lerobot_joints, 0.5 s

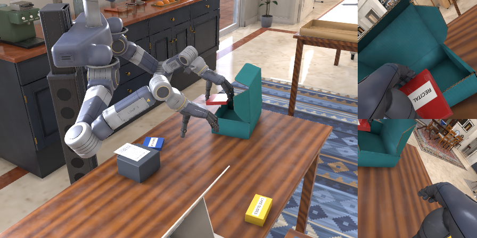R joints 94 71 -67 112 82 -75 -4, 417 -379 922, 10 3 -99, 96 26 10, 96, tips 15 -12 123, 21 106 124, 4 106 125, -12 107 122, -28 104 102. L joints 16 52 -57 98 26 -79 30, 540 -20 874, 18 -8 -98, -89 41 -20, 94, tips 15 10 124, 21 -99 125, 4 -100 125, -12 -99 121, -27 -94 107. Torso joints 460. Base. Camera 320 -1532 1596, 2 88 -48, 100 -4 -3
{"right_j1.pos": 94.3, "right_j2.pos": 71.1, "right_j3.pos": -67.1, "right_j4.pos": 111.7, "right_j5.pos": 81.8, "right_j6.pos": -75.1, "right_j7.pos": -3.8, "right_grip.pos": 100, "right_thumb_x.pos": 15.1, "right_thumb_y.pos": -12.4, "right_thumb_z.pos": 122.9, "right_index_x.pos": 21.0, "right_index_y.pos": 106.0, "right_index_z.pos": 124.1, "right_middle_x.pos": 4.2, "right_middle_y.pos": 106.4, "right_middle_z.pos": 125.4, "right_ring_x.pos": -12.3, "right_ring_y.pos": 106.6, "right_ring_z.pos": 121.9, "right_little_x.pos": -28.3, "right_little_y.pos": 104.0, "right_little_z.pos": 102.4, "left_j1.pos": 15.9, "left_j2.pos": 52.4, "left_j3.pos": -57.0, "left_j4.pos": 97.6, "left_j5.pos": 25.5, "left_j6.pos": -78.8, "left_j7.pos": 29.9, "left_grip.pos": 98, "left_thumb_x.pos": 14.7, "left_thumb_y.pos": 9.6, "left_thumb_z.pos": 123.8, "left_index_x.pos": 20.8, "left_index_y.pos": -99.0, "left_index_z.pos": 124.9, "left_middle_x.pos": 4.1, "left_middle_y.pos": -99.8, "left_middle_z.pos": 125.2, "left_ring_x.pos": -12.0, "left_ring_y.pos": -99.4, "left_ring_z.pos": 121.5, "left_little_x.pos": -27.4, "left_little_y.pos": -94.0, "left_little_z.pos": 107.1, "t1.pos": 459.6, "forward.pos": 0.0, "left.pos": 0.0, "turn_left.pos": 0.0}

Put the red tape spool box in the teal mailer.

{"right_j1.pos": 94.4, "right_j2.pos": 71.0, "right_j3.pos": -67.2, "right_j4.pos": 111.8, "right_j5.pos": 81.8, "right_j6.pos": -75.0, "right_j7.pos": -3.8, "right_grip.pos": 100, "right_thumb_x.pos": 14.8, "right_thumb_y.pos": -12.6, "right_thumb_z.pos": 122.9, "right_index_x.pos": 21.0, "right_index_y.pos": 106.9, "right_index_z.pos": 124.1, "right_middle_x.pos": 4.0, "right_middle_y.pos": 105.8, "right_middle_z.pos": 125.6, "right_ring_x.pos": -12.3, "right_ring_y.pos": 106.0, "right_ring_z.pos": 122.3, "right_little_x.pos": -28.0, "right_little_y.pos": 103.9, "right_little_z.pos": 102.4, "left_j1.pos": 4.1, "left_j2.pos": 61.4, "left_j3.pos": -54.1, "left_j4.pos": 69.7, "left_j5.pos": 32.1, "left_j6.pos": -69.2, "left_j7.pos": 24.5, "left_grip.pos": 82, "left_thumb_x.pos": 15.1, "left_thumb_y.pos": -6.4, "left_thumb_z.pos": 127.0, "left_index_x.pos": 20.2, "left_index_y.pos": -87.2, "left_index_z.pos": 126.7, "left_middle_x.pos": 4.1, "left_middle_y.pos": -96.8, "left_middle_z.pos": 125.8, "left_ring_x.pos": -11.6, "left_ring_y.pos": -97.6, "left_ring_z.pos": 121.7, "left_little_x.pos": -27.5, "left_little_y.pos": -94.0, "left_little_z.pos": 107.1, "t1.pos": 460.4, "forward.pos": 0.0, "left.pos": 0.0, "turn_left.pos": 0.0}
